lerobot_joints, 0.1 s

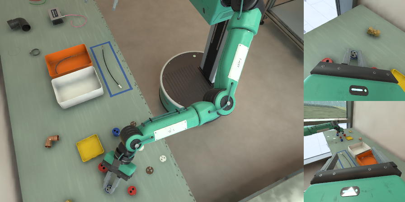R joints 41 33 -26 123 -115 58 -16, 590 -75 263, 53 81 -26, 84 -47 26, 110. L joints 49 41 -31 60 18 -55 -138, 822 614 35, 65 43 -62, 56 -83 1, 21. Torso joints 560. Camera 746 833 933, -20 -47 -86, -91 41 0
{"right_j1.pos": 40.7, "right_j2.pos": 33.5, "right_j3.pos": -26.3, "right_j4.pos": 122.6, "right_j5.pos": -114.8, "right_j6.pos": 57.6, "right_j7.pos": -16.2, "right_grip.pos": 100, "left_j1.pos": 49.5, "left_j2.pos": 41.3, "left_j3.pos": -30.9, "left_j4.pos": 59.5, "left_j5.pos": 18.0, "left_j6.pos": -55.0, "left_j7.pos": -137.6, "left_grip.pos": 19, "t1.pos": 560.2}

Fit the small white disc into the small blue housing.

{"right_j1.pos": 40.7, "right_j2.pos": 33.5, "right_j3.pos": -26.3, "right_j4.pos": 122.6, "right_j5.pos": -114.8, "right_j6.pos": 57.6, "right_j7.pos": -16.1, "right_grip.pos": 100, "left_j1.pos": 49.5, "left_j2.pos": 41.4, "left_j3.pos": -30.9, "left_j4.pos": 59.6, "left_j5.pos": 18.1, "left_j6.pos": -55.1, "left_j7.pos": -137.6, "left_grip.pos": 29, "t1.pos": 560.1}
